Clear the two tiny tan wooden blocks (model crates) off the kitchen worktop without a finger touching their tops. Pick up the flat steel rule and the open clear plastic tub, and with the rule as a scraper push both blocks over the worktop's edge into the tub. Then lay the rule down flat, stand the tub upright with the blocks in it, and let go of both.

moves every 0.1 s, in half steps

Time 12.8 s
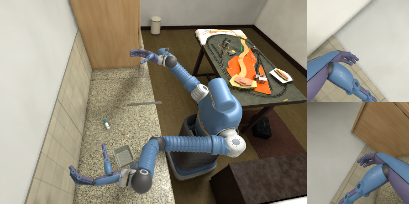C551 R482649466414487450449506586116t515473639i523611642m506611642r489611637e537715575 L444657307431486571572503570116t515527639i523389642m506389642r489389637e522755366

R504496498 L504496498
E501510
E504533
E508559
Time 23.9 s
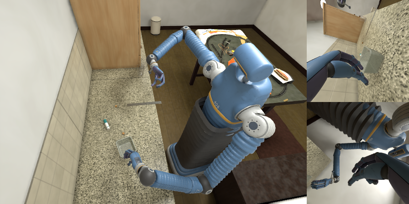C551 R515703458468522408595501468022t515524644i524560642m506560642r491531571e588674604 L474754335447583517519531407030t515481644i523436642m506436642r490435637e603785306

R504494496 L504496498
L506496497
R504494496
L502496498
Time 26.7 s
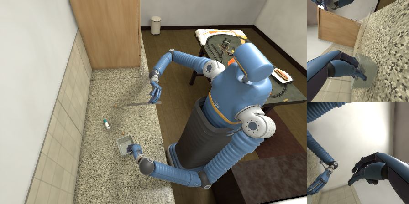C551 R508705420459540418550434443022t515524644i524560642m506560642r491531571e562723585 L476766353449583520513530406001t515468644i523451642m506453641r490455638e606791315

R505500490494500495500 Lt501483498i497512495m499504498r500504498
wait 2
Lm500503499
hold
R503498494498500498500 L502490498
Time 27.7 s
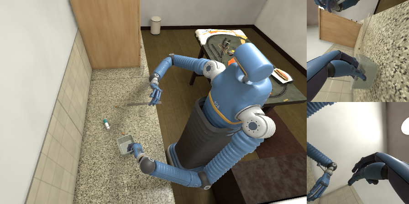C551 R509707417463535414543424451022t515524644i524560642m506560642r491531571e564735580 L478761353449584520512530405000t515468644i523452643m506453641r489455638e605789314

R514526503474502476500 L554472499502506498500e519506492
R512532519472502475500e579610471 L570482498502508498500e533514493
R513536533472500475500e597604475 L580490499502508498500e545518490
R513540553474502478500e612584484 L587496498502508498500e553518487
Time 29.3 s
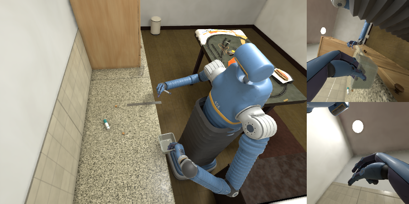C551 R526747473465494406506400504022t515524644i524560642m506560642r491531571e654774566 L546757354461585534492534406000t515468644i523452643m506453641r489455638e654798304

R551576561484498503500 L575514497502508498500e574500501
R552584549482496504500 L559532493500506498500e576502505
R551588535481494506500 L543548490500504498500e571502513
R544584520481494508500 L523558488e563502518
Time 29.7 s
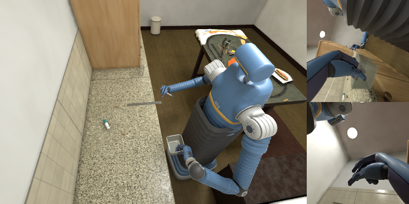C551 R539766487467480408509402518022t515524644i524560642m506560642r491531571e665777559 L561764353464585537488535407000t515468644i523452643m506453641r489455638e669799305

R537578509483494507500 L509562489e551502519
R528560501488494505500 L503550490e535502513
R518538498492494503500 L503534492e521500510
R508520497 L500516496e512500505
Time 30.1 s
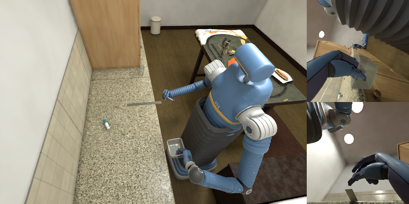C551 R545778489471469410512405529022t515524644i524560642m506560642r491531571e667782552 L563775352464586537487535407000t515468644i523452643m506453641r489455638e678799308

L500504498500502500500e504498502
Le500498500
hold
hold
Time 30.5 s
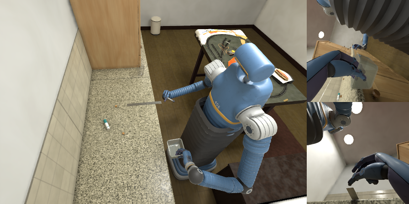C551 R545780489471469409512405529022t515524644i524560642m506560642r491531571e667782552 L563775352464586538487535407000t515468644i523452643m506453641r489455638e678799309

Lt501483499m500502499r501504498
hold
L498498500
R498498498
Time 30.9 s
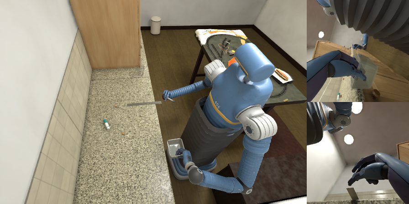C551 R545779489471469409512405529022t515524644i524560642m506560642r491531571e667782552 L562775352465586538487535407000t515468644i523452643m506453641r490455638e678799309

hold
hold
hold
R492498495
R483500490
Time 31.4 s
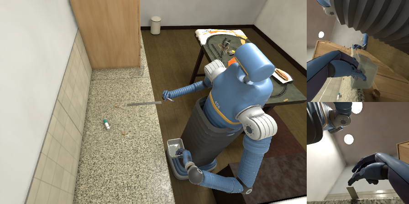C551 R544780488471469409512405529022t515524644i524560642m506560642r491531571e666782552 L562775352464586538487535407000t515468644i523452643m506453641r490455638e678799309

R467500485
R456500478498500502500
R448502473
R445500469t500502500i500499500m500499500
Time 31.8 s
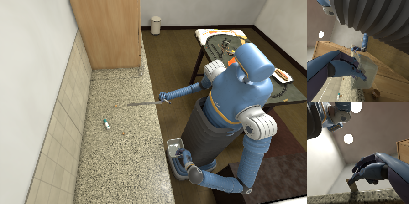C551 R535780484472468410513405530022t515524644i524560642m506560642r491531571e657787549 L562775352465586538487535407000t515468644i523452643m506453641r490455638e678799309

R452498472t500505499i500496500m500496500
R464498479
R477498486t500505499i500496500m500496500
R487496491t500505499i500496500m500496500
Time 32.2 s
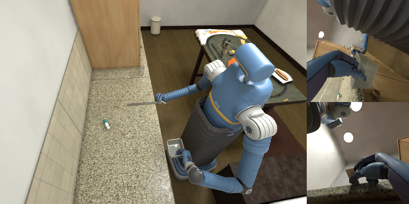C551 R527781480472468410513405530009t515531644i524556642m506556642r491531571e650790547 L562775352465586538487535407000t515468644i523452643m506453641r490455638e678799309

R494496495t499505499i500496500m500496500
Rt499505499i500495500m500496500
Rt499504499i500495500m500496500
Rt499500500i500498500m500496500
Rt500499500i500501500m500499500
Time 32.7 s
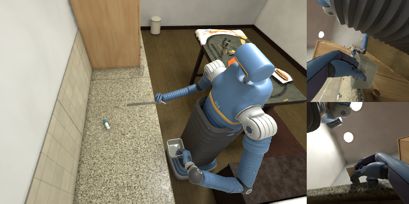C551 R527780479472468410513405530000t515536643i524551643m506551642r491531571e649790547 L562775352465586538487535407000t515468644i523452643m506453641r490455638e678799309

R504498498t501507499i499497498m500498498r500500499
R516498501t502516498i498494497m500496497r500500496
R530496503t502520497i498491496m500493496
R550496507r500500496
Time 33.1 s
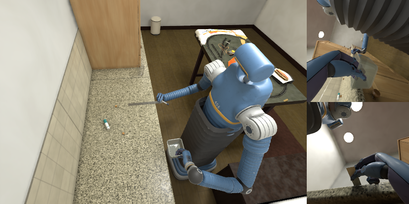C551 R531780480472468410513405530000t515539643i524551642m507551641r491531567e652789547 L562775352465586538487535407000t515468644i523452643m506453641r490455638e678799309

R566498508t501513498i499493497m499494497
R566498508t500504500i499498499m499498499r500500501e560480503
R554496507500500500500t500499500i499500500m500501500
R534496503t500499500i500501500r500500502
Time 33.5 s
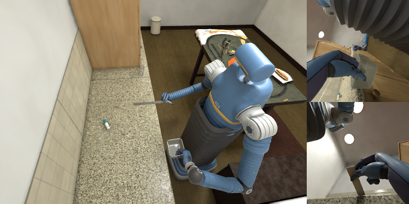C551 R543780482471468410512405529000t515537643i523552642m506552642r491531568e663785549 L563775352464586538487535407000t515468644i523452643m506453641r490455638e678799309

R516498501t500499500i500501500m500501500
Rt500499500i500501500m500501500
Rt500496501i500503500m500503500
R488498497t500491501i500506500m500506500r500500501
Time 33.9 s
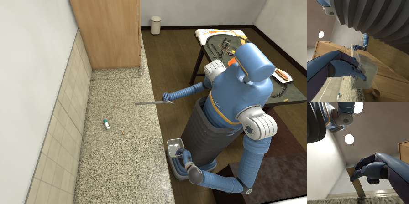C551 R544780482471468410512405530005t515535644i524555642m507554642r491531568e665784549 L562775352465586538487535407000t515468644i523452643m506453641r490455638e678799309

R470498493t500489501i500505500m500505500r500500502
R447496491t500491500i500502500m500502500
R431496490t500502500i500497500m500498500r500500502
R433498490i500495500m500495500r500500501
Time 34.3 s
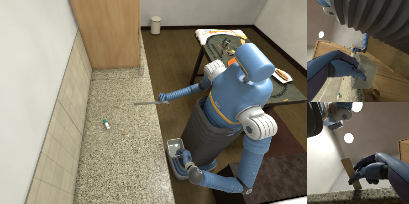C551 R532780480472468410513405530014t515528644i524557642m507557642r491531570e656788548 L562775352465586538487535407000t515468644i523452643m506453641r490455638e678799309

R447498491i500495500
R470498495t500504499i500495500m500495500
Rt500504499i500495500m500495500
R502496500t500504499i500495500m500495500
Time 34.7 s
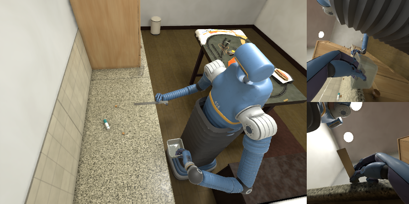C551 R527781479472468410512405530001t515534644i524550642m507550642r491531571e649790547 L562775352465586538487535407000t515468644i523452643m506453641r490455638e678799309

Rt500505499i500494500m500495500
Rt500501500i500499499m500499500
Rt500507500i499497498m499497498r500500499
Rt501514498i498494496m499495496r500500496
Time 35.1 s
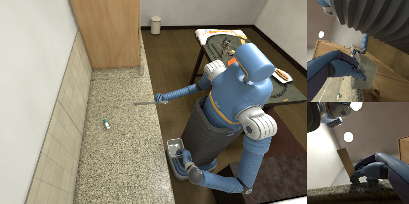C551 R527780479471468410512405530000t515535644i524549642m506549642r491531570e649790547 L562775352465586538487535407000t515468644i523452643m506453641r490455638e678799309

R502492500504500500500t501520497i498492496m499493495 L500498500i498511495m500501500r500504497
R502486500510500501500t502518498m500493496r500500496 L500500498
R502476500518500504500t502518498i497491496m500492496r500501496 L500504498
R504468500524500506500i497490496e500474540 L500506498500498500500
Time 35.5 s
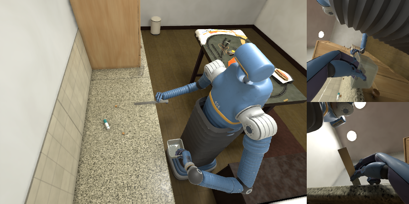C551 R527778479472476407514403521000t515537643i524549642m506549641r491532564e649787551 L562776351465586538487535407000t515468644i524452643m506453642r489455637e678799309

R504462500530500507500r500501496 L500508498
R504458500533500507500 L500510498
R502460502535500507500r500501497 L498510496
R500466504535500507500r500501497 L498510496
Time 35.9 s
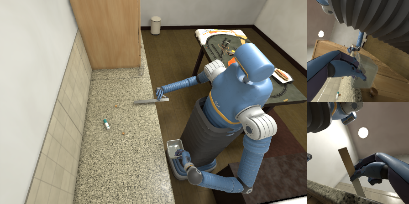C551 R527771480472498404519402497000t515537643i524549642m507548641r491533561e648778564 L562779351464586537487535407000t515468644i524452643m506453642r489455637e679799309

R496472504535500507500 L500510496
R494478503535500509500r500502498 L500512496
R494482503535500509500 L498512496
R494482503537500507500 L498512496
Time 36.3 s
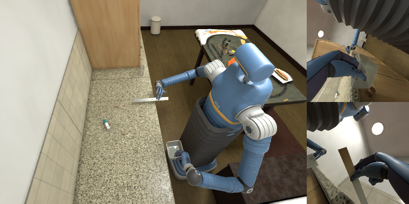C551 R526769481472521406524407472000t515537643i524549642m507548642r491535558e644766577 L561782351464586537488535407000t515468644i524452643m506453642r489455637e680799310

R492480503537500507500 L500510496500498502500
R492480501535500507500e473434552 L500510496
R494480501535500507500e472434548 L500510496
R492482501535500507500 L498510496
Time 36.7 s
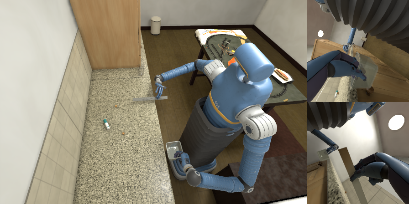C551 R524767482470544415529419448000t515537643i524549642m507549642r491535558e639751589 L561784350463585537488535407000t515468644i524452643m506453642r489455637e682799310

R484484499535500507500 L498512496
R474484498533498507500 L498512496
R454488496532498507500 L500510496
R436490492530500507500 L498508496e503504510
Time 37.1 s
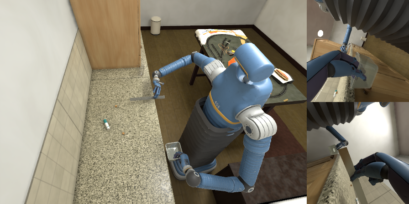C551 R516766482469561428533435431000t515537643i524549642m507549642r491535558e626735598 L560787350463585537488535407000t515468644i524452643m506453642r489455637e683799311

R421492491528500507500 L498506496
R411492488526500506500 L498504498
R419494489522500506500e391424510 L498502498
R436494492516500505500e413432504 L498500498t501483498m500503499r500504498
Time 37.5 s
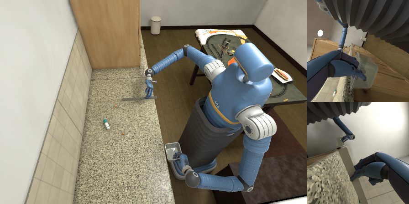C551 R498766481466572439535449421000t515537643i524549642m507549642r491535558e602719602 L559788349463585537488535407000t515468644i524452643m506453642r489455637e682800312

R448494493514500503500e434460496 L500498498
R450494493514500503500e449496487 L502496498
R448496493514500503500e458528480 L500498498
R442496493514500505500e462552472
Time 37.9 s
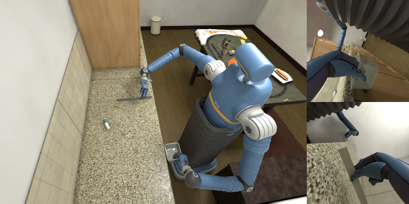C551 R487766480465577446537458417000t515537643i524549642m507549642r491535558e591716600 L559788349463585537488535407000t515468644i524453643m506453642r489455637e682800312

R441494491514500505500e461562466 L498498498
R439494490516500503500e455556464 L498496498
R437496490518500504500e447542463
R439494490516500503500 L500496498
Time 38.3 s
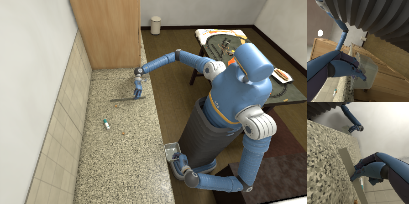C551 R473766479463581455538469413000t515537643i524549642m507549642r491535558e581727593 L558788349463586537488535407000t515468644i524453643m506453642r489455637e681800312

R453494492512500503500 L500498498
R472494495508500503500
R490494497
R500494500502502502500 L502496500
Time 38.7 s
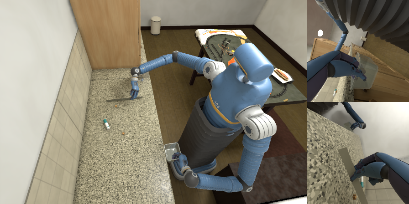C551 R467766478463583459539473412000t515537643i524549642m507549642r491535558e574730589 L558788349463585537488535407000t515468644i524453643m506453642r489455637e681800312

hold
hold
R502496498
hold
R504496498
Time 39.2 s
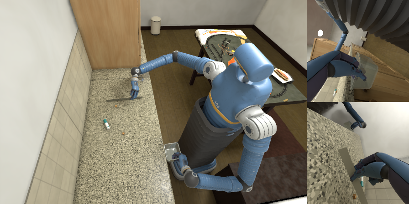C551 R467766478462583459538474411000t515537643i524549642m507549642r491535558e574729589 L558788349463585537488535407000t515468644i524453643m506453642r489455637e681800312

hold
Li496512494r501504498
hold
hold
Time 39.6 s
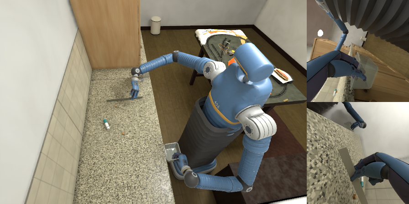C551 R467766478462583459538474411000t515537643i524549642m507549642r491535558e575729589 L558788349463585537488535407000t515468644i523452643m506453642r489455637e681800312

R502502498502498498500
R502510498 L502498496502500500500
R502520496504496496500
R503526492504494496500 L502498496504500500500
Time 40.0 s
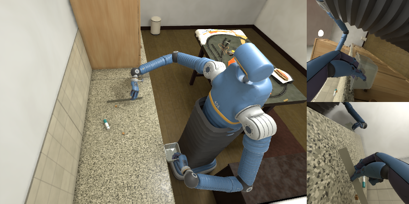C551 R468769478464584460539475411000t515537643i524549642m507549642r491535558e574730588 L558788349463585537488536407000t515468644i523452643m506453642r489455637e681800312

R506524482504492496500 L500496498504498500500
R509520473504490498500 L500498496504498498500
R514510459502490498500 L502498496504500498500
R517502447500490500500 L502498496504500500500
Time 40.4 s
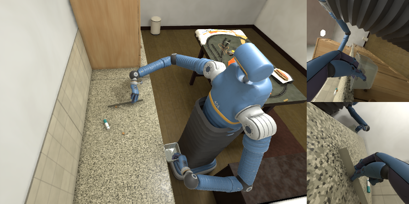C551 R469774473469586460544476414000t515537643i524549642m507549642r491535558e570735584 L558788349464584540489538408000t515468644i523452643m506453642r489455637e681800312

R522498440500490500500 L502498498504500500500
R522496440502492500500
R524496438
R524494438500496502500
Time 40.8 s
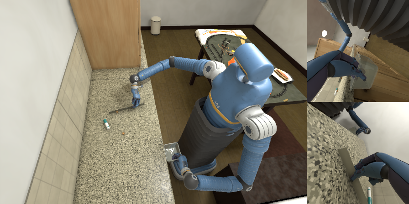C551 R473774460471586459549476416000t515537643i524549642m507549642r491535558e566739579 L558789348464584541489540409000t515468644i523452643m506453642r489455637e681800313

R524496438498496502500 L502496498
R526496440498496500500
R526496440500494500500e483530468 Lt502483499i498511495m500503498r500503498
R526494438500492500500
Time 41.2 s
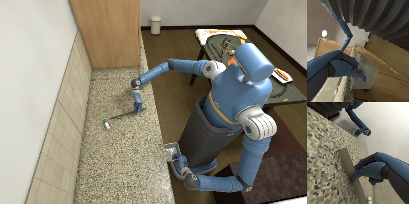C551 R478774448472586457552476418000t515537643i524549642m507549642r491535558e562744574 L558788348464584541489540409000t515468644i523452643m506453642r489455637e681800313

R526496438500488500500
R527496442500486500500
R527494444500482502500
R527496448500478500500
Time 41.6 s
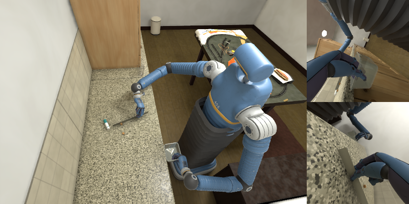C551 R483774435477586455560476424000t515537643i524549642m507549642r491535558e557749566 L558788348464584541489540409000t515468645i523452643m506453642r489455637e681800313

R524496452498476500500
R524496458500474500500
R523496466500472500500
R523496470500472500500
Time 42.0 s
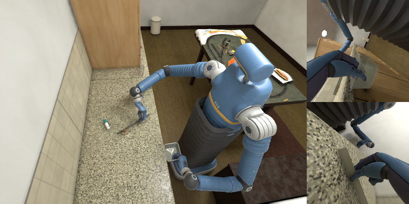C551 R489774426486586451573476436000t515537643i524549642m507549642r491535558e551752558 L558788348464584541489540409000t515468645i523452643m506453642r489455637e681800313

R520496474500472500500
R520496476500472500500
R520496480500472500500
R520496480500472500500
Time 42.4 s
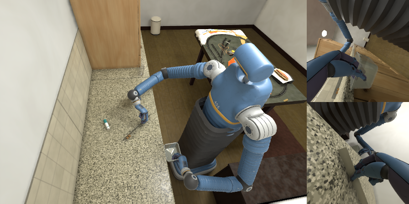C551 R493774421496586449585476453000t515537643i524549642m507549642r491535558e546754551 L558788348464584541489540409000t515468645i523452643m506453642r489455637e681800313

R524496480500472500500
R526496480500472500500
R530496481500472500500
R534496481500472500500
